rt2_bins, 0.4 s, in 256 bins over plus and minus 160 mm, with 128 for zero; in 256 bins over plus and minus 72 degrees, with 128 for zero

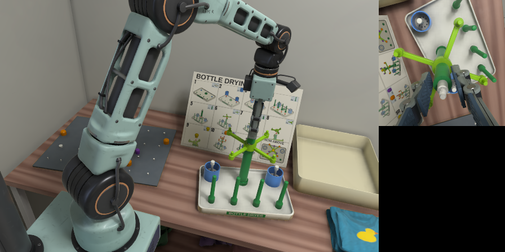R 437 -282 245, 0 -1 -100, -100 -3 0, 34. Base. Camera -325 -262 747, 80 19 -57, 27 -96 5

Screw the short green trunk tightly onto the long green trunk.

0 128 128 128 128 128 128 255 128 128 128
